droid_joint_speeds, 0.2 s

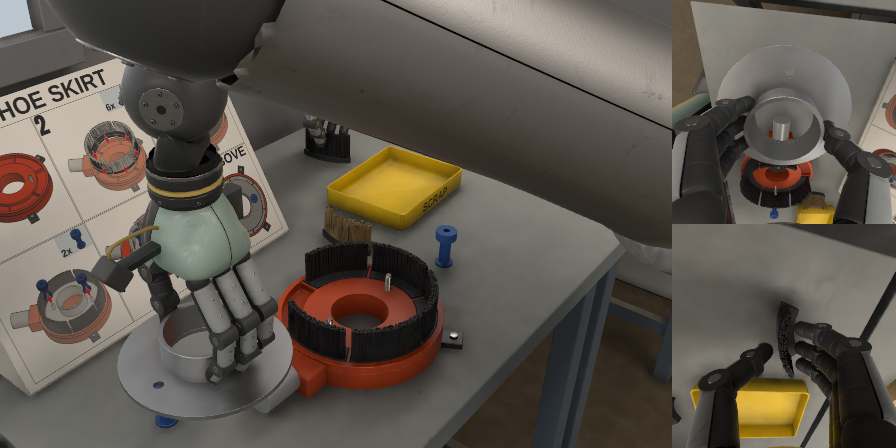R joints 103 20 -140 49 -64 35 -153, 691 -349 54, -1 -7 -100, 8 -99 7, 22, tips 0 -21 145, 23 20 147, 0 19 147, -23 19 147. L joints 130 43 -131 117 -67 20 -34, 482 253 144, 0 -1 -100, 98 -19 1, 74, tips 0 47 145, 23 -38 147, 0 -45 147, -23 -40 147. Torso joints 730. Base. Camera 121 671 593, 40 -75 -53, -88 -48 0

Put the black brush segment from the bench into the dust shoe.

[-0.04, 0.00, 0.00, -0.01, 0.03, -0.02, 0.01, 0.82, 0.000, 0.000, 0.000, 0.000, 0.000, 0.000, 0.000, 0.000, 0.000, 0.000, 0.000, 0.000, 0.00, 0.00, 0.00, 0.00, 0.00, 0.00, 0.00, 0.53, 0.000, 0.000, 0.000, 0.000, 0.000, 0.000, 0.000, 0.000, 0.000, 0.000, 0.000, 0.000, 0.000, 0.000, 0.000, 0.00]
